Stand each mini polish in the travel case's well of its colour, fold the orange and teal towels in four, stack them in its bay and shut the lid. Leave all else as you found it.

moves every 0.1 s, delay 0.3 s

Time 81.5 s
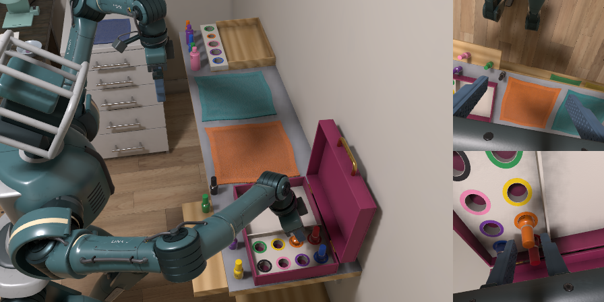C545 R548762439537593506483500599034e479696380 L458692504500600500484500599110e409661556

R457495500500500500503e486484483
R455500501e487487484
R455501501
R455501501
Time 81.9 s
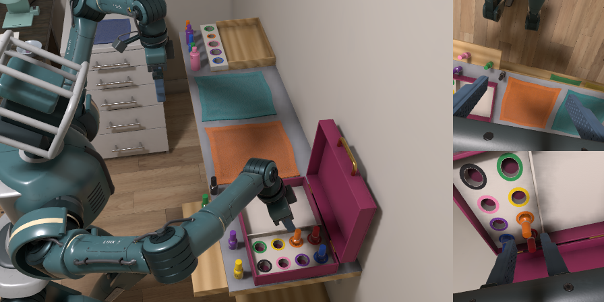C545 R538752439537593506483500599034e475689375 L458692504500600500484500599110e409661556

R456503501
R463514500
R473526500e500501499
R486532500
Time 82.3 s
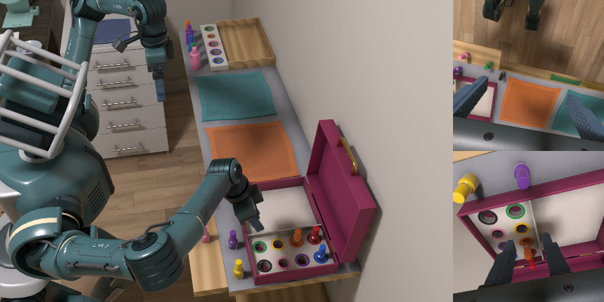C545 R519752439537593506483500599037e469684368 L458692504500600500484500599110e409661556

R496530501
R500524500
R500517500
R500508500
